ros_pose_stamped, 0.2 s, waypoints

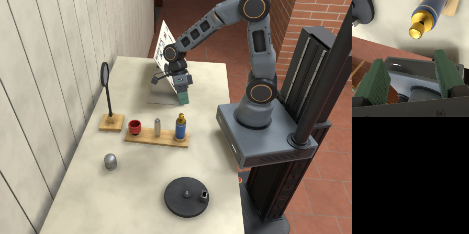R 349 -67 1035, -11 47 -88, -16 -88 -45, 60. Base. Camera 596 815 1753, -18 -73 -66, -98 21 4
pose: {position: {x: 0.3488, y: -0.0666, z: 1.0351}, orientation: {x: -0.967, y: 0.063, z: 0.074, w: 0.237}}
gripper: {position: 0.0600}
base: {forward: 0.0000, left: 0.0000, turn_left: 0.000}

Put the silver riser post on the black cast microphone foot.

pose: {position: {x: 0.3581, y: -0.0708, z: 1.0264}, orientation: {x: -0.977, y: -0.005, z: 0.061, w: 0.204}}
base: {forward: 0.0001, left: 0.0000, turn_left: 0.000}
